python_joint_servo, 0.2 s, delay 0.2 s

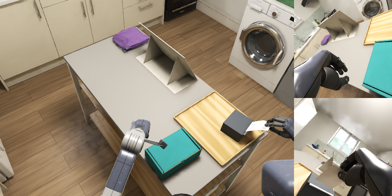R joints 72 77 -126 74 39 55 36, 548 -272 174, 61 59 -53, 38 37 85, 0, tips 15 41 124, 21 53 125, 4 53 125, -12 48 121, -28 50 109. L joints 80 60 -80 111 54 -62 13, 500 295 193, 17 -3 -98, -96 20 -18, 10, tips 15 -34 124, 21 -59 125, 4 -59 125, -13 -60 122, -28 -62 109. Torso joints 605. Base. Camera -68 298 1111, 65 -1 -76, -3 -100 0
right.servo_j([1.264, 1.350, -2.196, 1.295, 0.675, 0.956, 0.624])
right.gripper.move(0.000)
right.move_thumb(0.015, 0.041, 0.124)
right.move_index(0.021, 0.053, 0.125)
right.move_middle(0.004, 0.053, 0.125)
right.move_ring(-0.012, 0.048, 0.121)
right.move_little(-0.028, 0.050, 0.109)
left.servo_j([1.399, 1.052, -1.393, 1.935, 0.948, -1.091, 0.219])
left.gripper.move(0.010)
left.move_thumb(0.015, -0.034, 0.124)
left.move_index(0.021, -0.059, 0.125)
left.move_middle(0.004, -0.059, 0.125)
left.move_ring(-0.013, -0.060, 0.122)
left.move_little(-0.028, -0.062, 0.109)
torso.move(0.605)
base.move(0.000, 0.000, 0.000)

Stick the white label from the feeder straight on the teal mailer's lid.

right.servo_j([1.237, 1.372, -2.196, 1.293, 0.661, 0.969, 0.648])
right.move_thumb(0.016, 0.049, 0.121)
right.move_index(0.020, 0.047, 0.123)
right.move_middle(0.004, 0.051, 0.124)
left.servo_j([1.401, 1.052, -1.393, 1.935, 0.949, -1.090, 0.217])
left.gripper.move(0.009)
left.move_index(0.021, -0.060, 0.125)
